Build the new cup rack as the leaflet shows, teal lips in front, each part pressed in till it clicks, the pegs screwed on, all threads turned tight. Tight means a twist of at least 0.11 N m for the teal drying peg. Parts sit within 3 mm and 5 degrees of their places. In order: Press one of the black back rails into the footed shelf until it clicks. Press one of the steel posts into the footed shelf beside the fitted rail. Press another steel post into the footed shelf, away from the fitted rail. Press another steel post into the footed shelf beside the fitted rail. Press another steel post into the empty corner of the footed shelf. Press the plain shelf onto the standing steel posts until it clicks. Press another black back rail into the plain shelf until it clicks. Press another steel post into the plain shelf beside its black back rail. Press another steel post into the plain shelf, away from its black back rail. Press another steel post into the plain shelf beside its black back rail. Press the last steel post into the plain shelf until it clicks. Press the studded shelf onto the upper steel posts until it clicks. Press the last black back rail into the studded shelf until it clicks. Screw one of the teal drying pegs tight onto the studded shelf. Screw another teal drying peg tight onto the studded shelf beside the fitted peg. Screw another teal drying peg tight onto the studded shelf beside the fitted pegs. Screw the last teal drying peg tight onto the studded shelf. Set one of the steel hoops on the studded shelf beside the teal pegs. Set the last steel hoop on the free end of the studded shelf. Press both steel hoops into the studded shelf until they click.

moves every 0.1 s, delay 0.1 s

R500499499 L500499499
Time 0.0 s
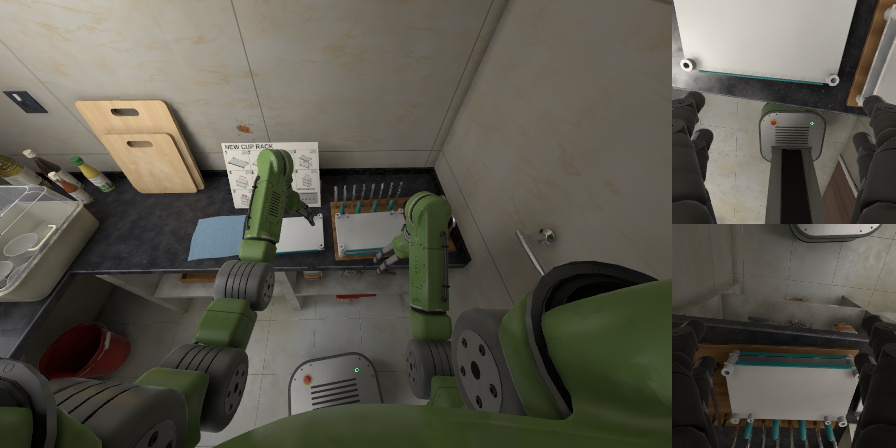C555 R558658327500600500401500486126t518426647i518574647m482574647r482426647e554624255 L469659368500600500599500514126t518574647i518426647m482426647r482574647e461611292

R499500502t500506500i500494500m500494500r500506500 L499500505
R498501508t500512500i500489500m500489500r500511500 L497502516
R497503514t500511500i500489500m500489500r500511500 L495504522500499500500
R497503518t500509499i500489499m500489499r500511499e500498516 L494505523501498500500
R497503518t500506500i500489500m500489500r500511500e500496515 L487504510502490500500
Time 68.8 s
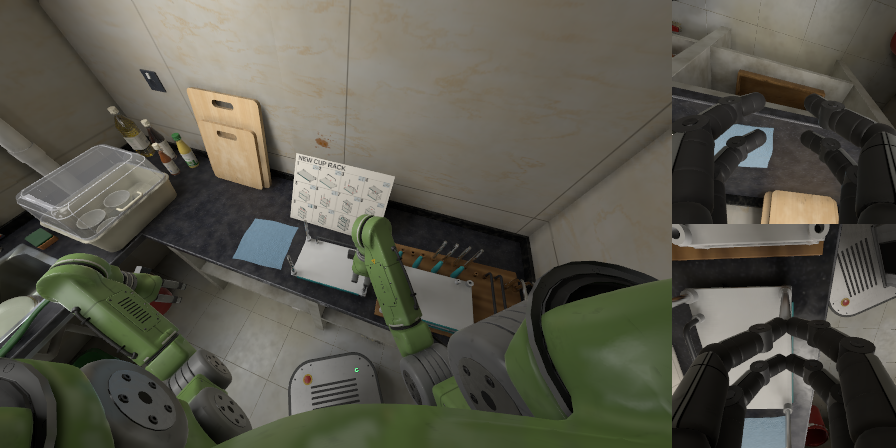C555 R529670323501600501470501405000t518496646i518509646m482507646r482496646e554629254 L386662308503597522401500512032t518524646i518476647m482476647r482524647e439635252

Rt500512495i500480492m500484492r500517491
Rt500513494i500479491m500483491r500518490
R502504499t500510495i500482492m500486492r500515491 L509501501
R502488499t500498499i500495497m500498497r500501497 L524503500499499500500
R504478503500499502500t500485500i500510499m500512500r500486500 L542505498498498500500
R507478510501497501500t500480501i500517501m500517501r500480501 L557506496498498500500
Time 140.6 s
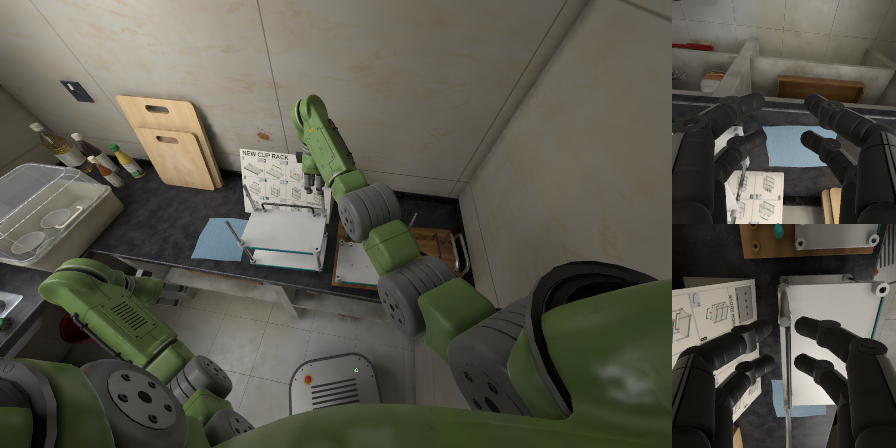C555 R492636388500600500487500401019t518482646i518517647m482517646r482483646e524584318 L386664306502597522401500512032t518524647i518476647m482477647r482524646e443626247

hold
Rt500504500i500495500r500504500
Rt500504500i500495500m500496500r500504500
Rt500504500i500495500m500496500r500504500
Rt500504500i500495500m500496500r500504500
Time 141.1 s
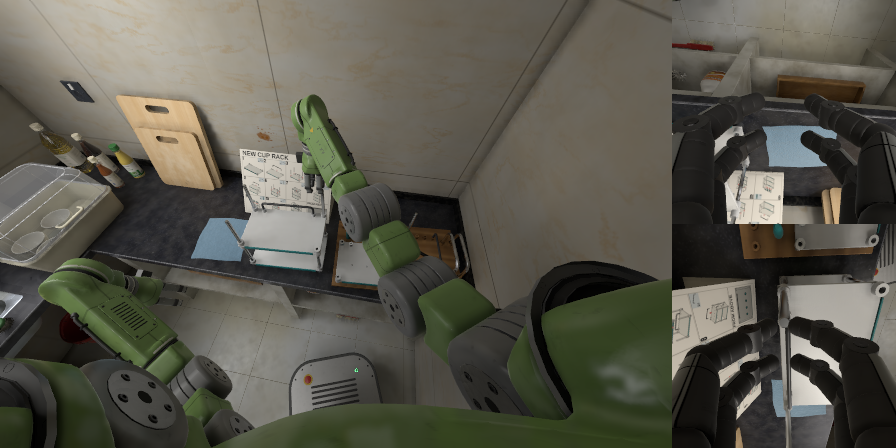C555 R492636388500600500487500401007t518488646i518511647m482512646r482488646e524584318 L386664306502597522401500512032t518524647i518476647m482477647r482524646e443626247

Rt500504500i500495500m500496500r500505500
R501500499t500504500i500495500m500496500r500505500
R501502499t500504500m500496500r500505500
R502505498t501500500i500498499m500499500r500501500
R502508498t500504499i500494498m500495498r500505498
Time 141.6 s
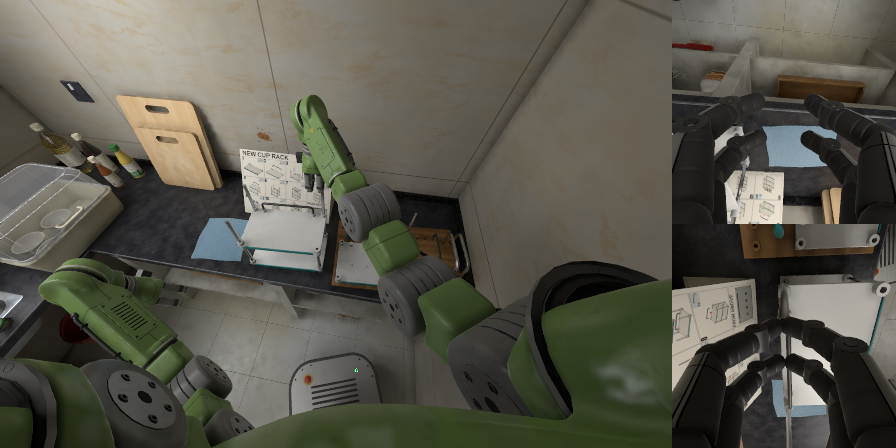C555 R492637388500600500487500401000t518492647i518505647m482508647r482494647e524584318 L386664306502597522401500512032t518524647i518476647m482477647r482524646e443626247

R502510498t500505498i500494498m500494498r500506498
R502512499r500506498
R502515499t500519490i500477487m500476486r500524486
R502516499t500532479i500461470m500459469r500540468
R502517499t500538471i500454458m500453456r500547455
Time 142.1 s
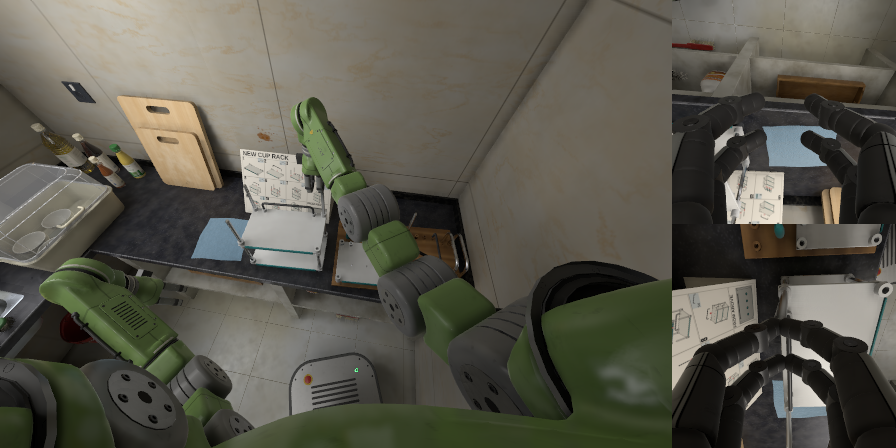C555 R492638389500600501487501401000t518492646i518502644m482506646r482495646e524585320 L386664307502597523401500512032t518524647i518476647m482477647r482524646e443627248

R502517499t500534476i500457464m500456463r500544462
R502517499t500531480i500461470m500461469r500540468
Rt500527484i500465476m500465475r500535474
Rt500523487i500470481m500470480r500531479
Rt500519490i500475486m500475485r500526484
R503508498t500516492i500479489m500478487r500522487
R503492498t500503497i500496497m500494495r500506495
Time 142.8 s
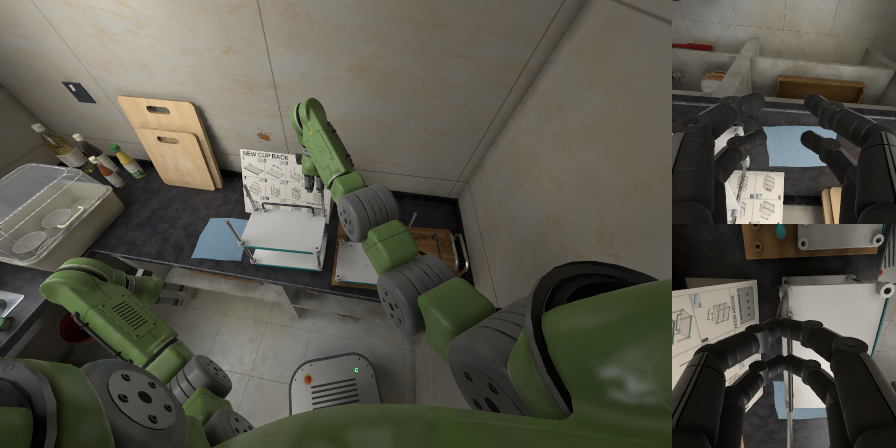C555 R492638390501600501487501401000t518493646i518502644m482505646r482496646e523586320 L386664307502597523401500512032t518524647i518476647m482477647r482524646e443627249

R511485498t500488500i500515502m500513500r500487500
R525485498t500483500i500522502m500519501r500480501
R542497494m500518502
R555507493t500491501
R561516494500499500500
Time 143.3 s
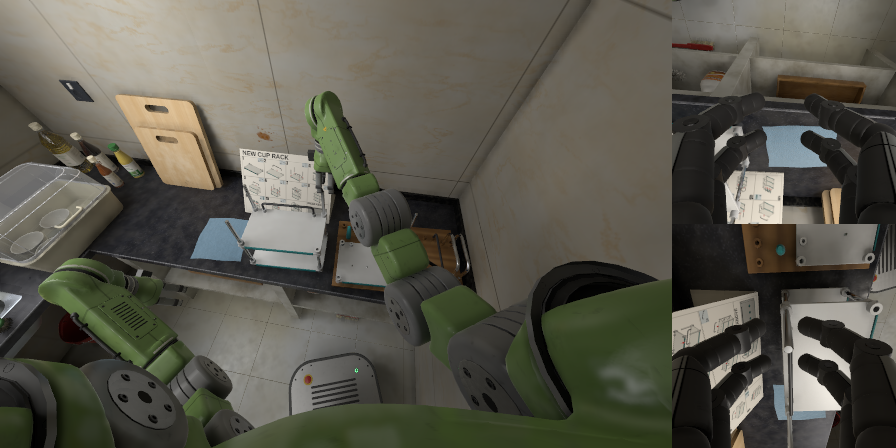C555 R504634387500600500487500401029t518477646i518522646m482522646r482478646e529586315 L386664305502597522401500512032t518524647i518476647m482477647r482524646e443626246

R562521498499499500500i500502500
R560524502
R559526504
R558528504
R557529504
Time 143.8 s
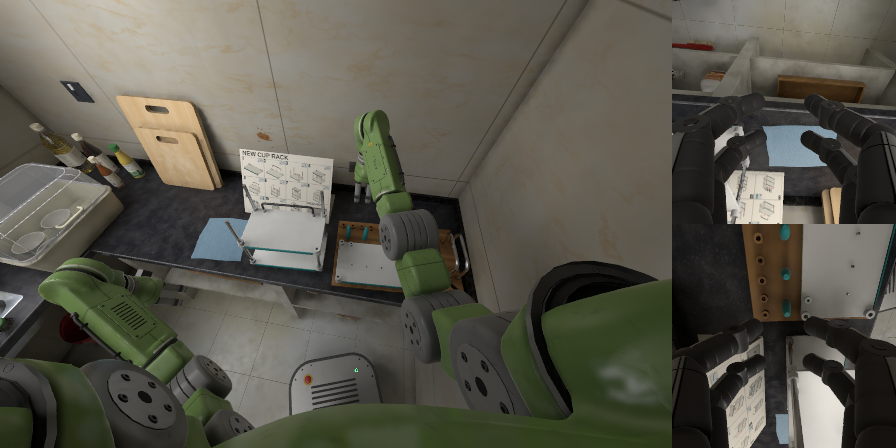C555 R535646387499600499488499401034t518475647i518525646m482525647r482475647e544595312 L386664306502597522401500512032t518524647i518476647m482477647r482524646e443626247

R557529504
R556530505500499500500
R556530507
R556530508e525501510
R554527507
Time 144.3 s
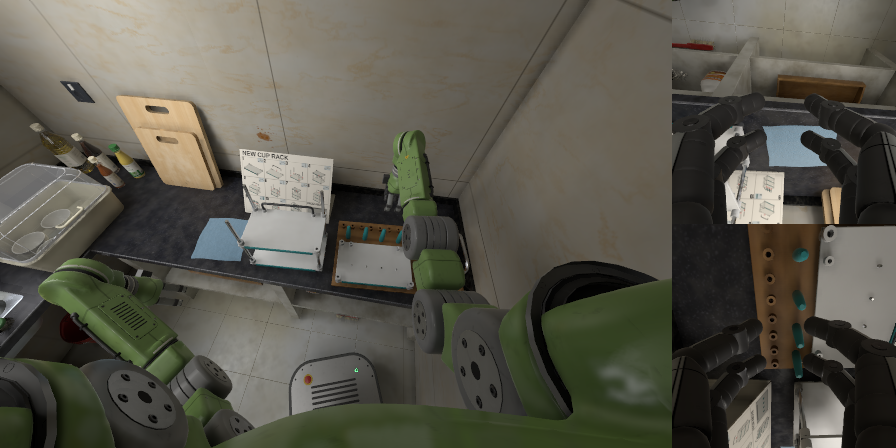C555 R564662390499600498489498401034t518475647i518525646m482525647r482475647e557602314 L386664306502597522401500512032t518524647i518476647m482477647r482524646e443626247

R551525505
R543519504
R531512502
R518506501
R507502499
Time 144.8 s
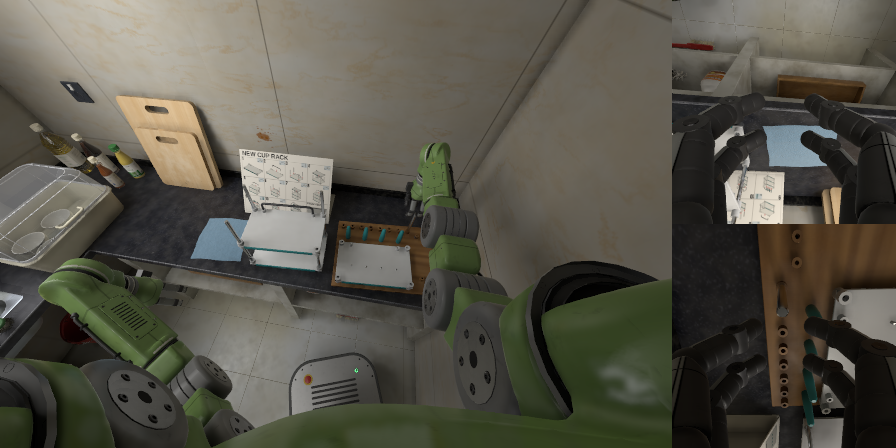C555 R586673392499600498489498401034t518475647i518525646m482525647r482475647e569600318 L386664306502597522401499512032t518524647i518476647m482477647r482524646e442626247

R501500499
hold
R499499499500500500500
hold
hold
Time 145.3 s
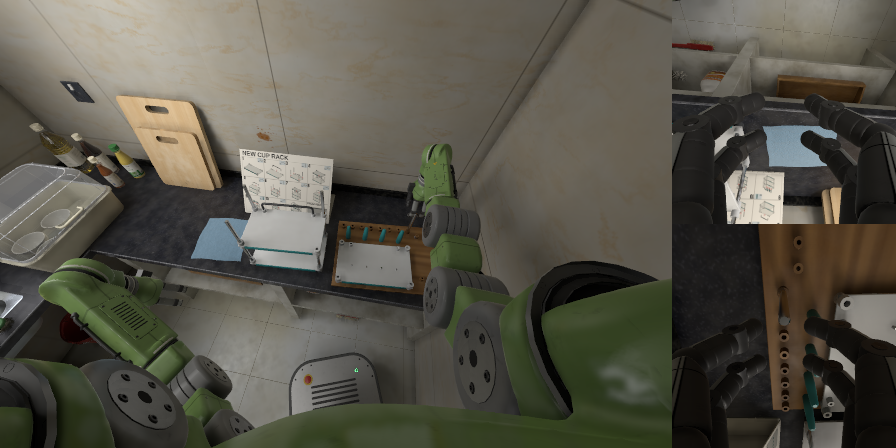C555 R587674392499600499489499401034t518475647i518525646m482525647r482475647e570600318 L386664306502597522401500512032t518524647i518476647m482477647r482524646e443626247

R499505499t500505500i500495500m500495500r500505500
R498511499501501499500
R498514499t500505500m500495500r500505500
R498513498t500505500i500495500m500495500r500505500
R499511498t500505500i500495500m500495500r500505500
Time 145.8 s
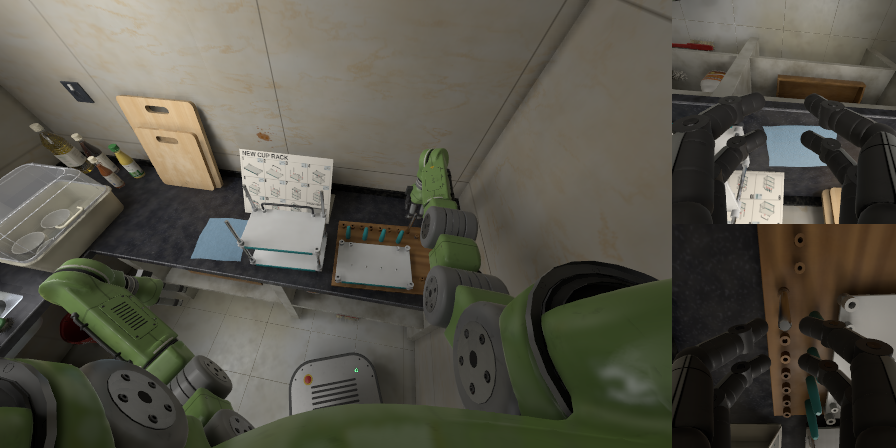C555 R586678393500600499488499401024t518480647i518520646m482520647r482480647e569602319 L386664306502597522401499512032t518524647i518476647m482477647r482524646e442626247

R500510498t500505500i500495500m500495500r500505500
Rt500505500i500495500m500495500r500505500
Rt500505500i500495500m500495500r500505500
R500499499t500505500i500495500m500495500r500505500
Rt500501499i500498499m500499499r500502499
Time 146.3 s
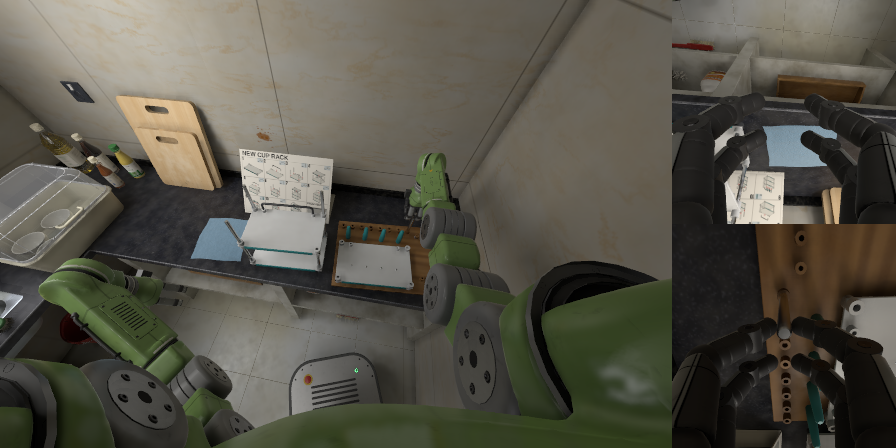C555 R586682392500600499488499401010t518488647i518514647m482513647r482487647e569603319 L386664306502597522401499512032t518524647i518476647m482477647r482524646e442626247

Rt500504498i500493497m500494497r500506497
Rt500508496i500488494m500490495r500511495
Rt500510496i500486494m500488495r500512495
Rr500509496
Rt500510496i500486495m500491497
hold
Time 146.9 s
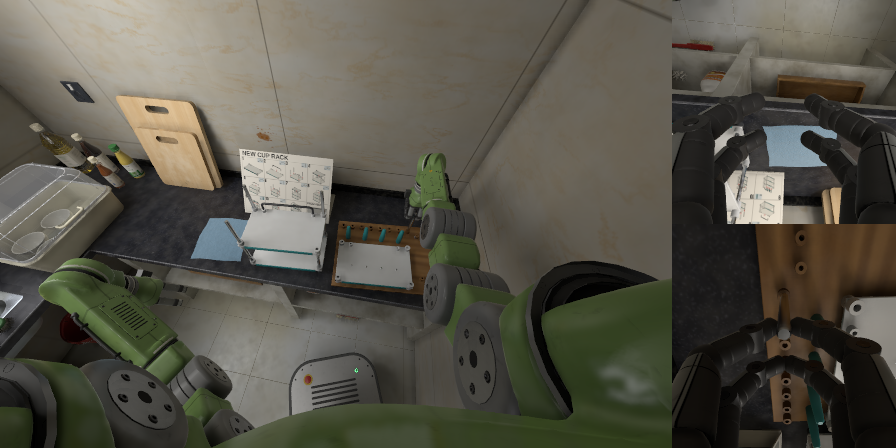C555 R586682392500600499488499401007t518489646i518512646m482506644r482494644e569603319 L386664306502597522401499512032t518524647i518476647m482477647r482524646e442626247

Rr500508496
R499498499
hold
hold
R500499498
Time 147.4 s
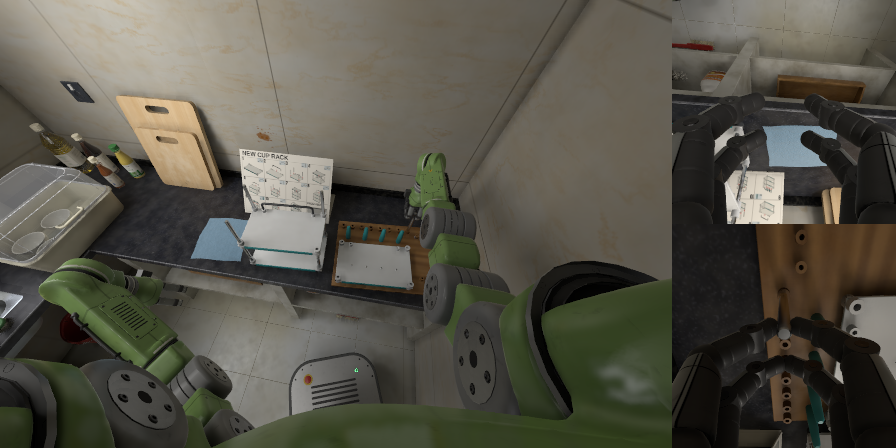C555 R586682393500600499488499401007t518489646i518512646m482506644r482494644e569603319 L386664306502597522401499512032t518524647i518476647m482477647r482524646e442626247

hold
R500496498t500509497i500487495m500493497r500507497
R500492498t500508497i500488495m500494497r500506498
R500488499t500507497i500489496m500495498r500505498
R500484498
R500481499i500490496m500496498r500505498
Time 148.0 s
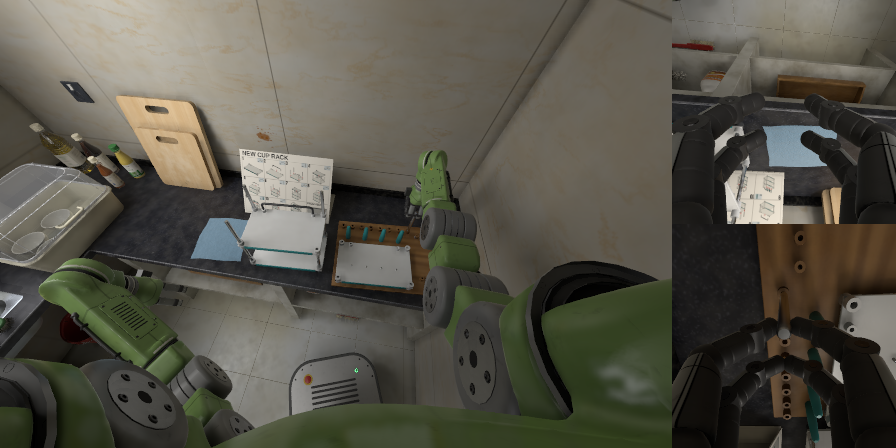C555 R586678393500600500488500401007t518489646i518512646m482506644r482494644e569603318 L386664306502597522401499512032t518524647i518476647m482477647r482524646e442626247

R500480498
R500483499
R500491499m500496498r500504498
hold
Rt500506497
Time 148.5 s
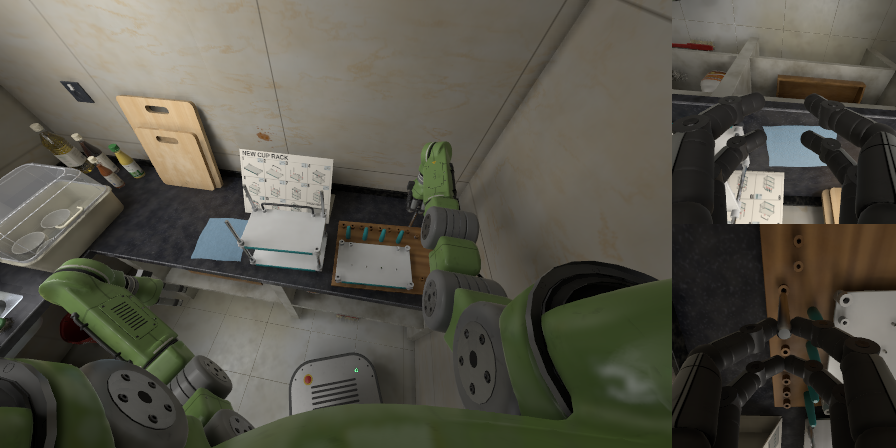C555 R586671393500600499488499401007t518489646i518512646m482506644r482494644e569601318 L386664306502597522401499512032t518524647i518476647m482477647r482524646e443626247

hold
R500497498 L500497499
R500491498e500491501 L500492499e499493501
R500487498e500485501 L500488498e500488501
R500488499e500486502 L500489498e500488500
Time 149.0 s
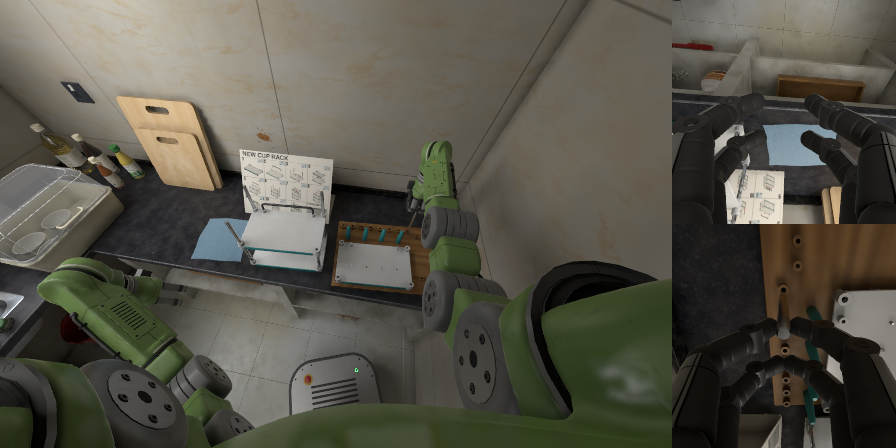C555 R586671392500600499488499401008t518488646i518512646m482506644r482494644e569601317 L386663306502597522401499512032t518524647i518476647m482477647r482524646e442627247

Re500494501 L500495499
hold
hold
hold
hold
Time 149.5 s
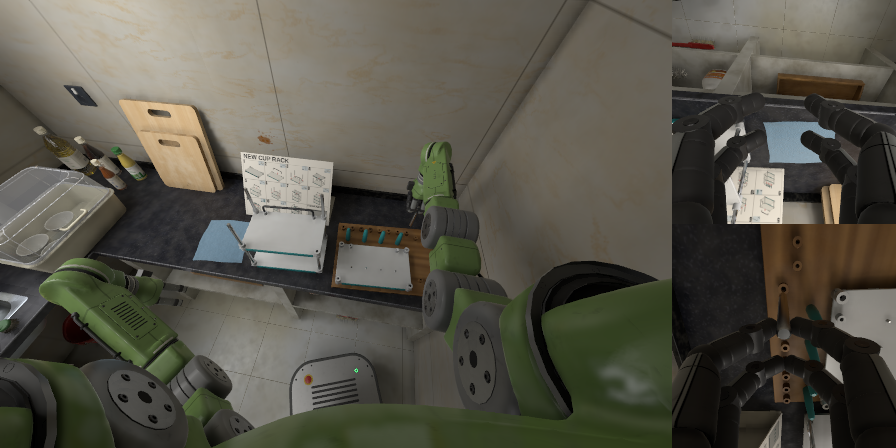C555 R586672392500600499488499401008t518488646i518512646m482506644r482494644e569600318 L386664306502597522401499512032t518524647i518476647m482477647r482524646e442626247

R486492493
R470484488
R454479482
R444476477
R439475473
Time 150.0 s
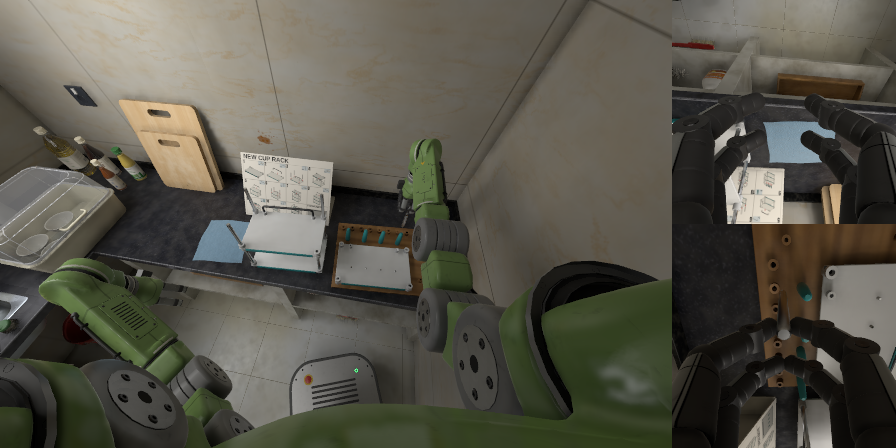C555 R572665388500600500488500401008t518488646i518512646m482506644r482494644e563603312 L386664306502597522401499512032t518524647i518476647m482477647r482524646e442626247

R439476472
R439479471
R440480469
R440481468
R441482468
